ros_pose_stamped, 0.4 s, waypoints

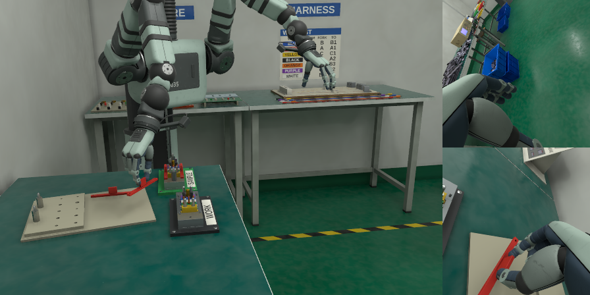R 485 -387 84, -1 0 -100, 41 -91 -1, 10, tips 13 24 104, 13 54 105, 6 38 55, -8 36 49. L 481 290 235, 0 0 -100, -100 0 0, 81, tips 13 10 103, 18 -89 104, 3 -89 105, -11 -90 102. Base. Camera 1299 -837 416, -73 63 -27, 66 75 -3
right_pose: {position: {x: 0.4852, y: -0.3875, z: 0.0841}, orientation: {x: -0.977, y: -0.211, z: 0.002, w: 0.003}}
right_gripper: {position: 0.0097}
right_thumb: {thumb_x: 0.0127, thumb_y: 0.0237, thumb_z: 0.1041}
right_index: {index_x: 0.0129, index_y: 0.0543, index_z: 0.1048}
right_middle: {middle_x: 0.0057, middle_y: 0.0376, middle_z: 0.0545}
right_ring: {ring_x: -0.0085, ring_y: 0.0356, ring_z: 0.0486}
left_pose: {position: {x: 0.4815, y: 0.2899, z: 0.2353}, orientation: {x: 0.707, y: -0.707, z: -0.001, w: 0.001}}
left_gripper: {position: 0.0806}
left_thumb: {thumb_x: 0.0126, thumb_y: 0.0103, thumb_z: 0.1033}
left_index: {index_x: 0.0177, index_y: -0.0890, index_z: 0.1043}
left_middle: {middle_x: 0.0034, middle_y: -0.0895, middle_z: 0.1053}
left_ring: {ring_x: -0.0105, ring_y: -0.0901, ring_z: 0.1021}
base: {forward: 0.0000, left: 0.0000, turn_left: 0.000}

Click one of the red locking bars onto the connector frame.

right_pose: {position: {x: 0.5738, y: -0.3240, z: 0.1183}, orientation: {x: -0.911, y: -0.413, z: -0.002, w: 0.003}}
right_gripper: {position: 0.0000}
right_thumb: {thumb_x: 0.0137, thumb_y: 0.0293, thumb_z: 0.1023}
right_index: {index_x: 0.0138, index_y: 0.0488, index_z: 0.1033}
right_middle: {middle_x: 0.0057, middle_y: 0.0376, middle_z: 0.0544}
right_ring: {ring_x: -0.0084, ring_y: 0.0353, ring_z: 0.0488}
left_pose: {position: {x: 0.4813, y: 0.2897, z: 0.2353}, orientation: {x: 0.707, y: -0.707, z: 0.000, w: 0.000}}
base: {forward: 0.0000, left: -0.0001, turn_left: 0.000}
